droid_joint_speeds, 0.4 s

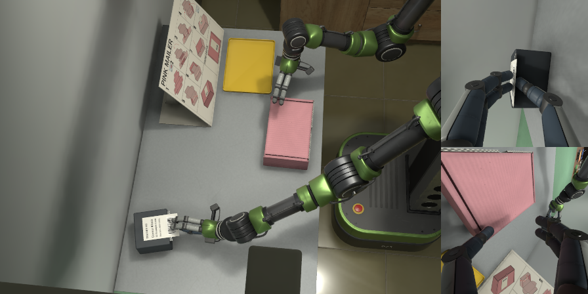R joints -14 8 110 8 -113 -60, 515 -6 140, 18 73 -66, 13 65 75, 69, tips 0 -44 145, 12 43 147, -12 43 146. L joints 25 37 36 35 -38 -51, 816 448 75, 99 -8 -9, -9 0 -100, 2, tips 0 9 146, 12 -11 147, -12 -10 147. Torso joints 617. Base. Camera 518 962 1831, 10 -41 -91, -99 -10 -6

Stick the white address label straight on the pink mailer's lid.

[0.00, 0.00, 0.00, 0.00, 0.00, 0.00, 0.45, 0.000, 0.000, 0.000, 0.000, 0.000, 0.000, 0.000, 0.000, 0.000, 0.00, 0.00, 0.00, 0.00, 0.00, 0.00, 1.00, 0.000, -0.009, -0.004, 0.000, 0.006, -0.002, 0.000, 0.007, -0.003, 0.000, 0.000, 0.000, 0.000]
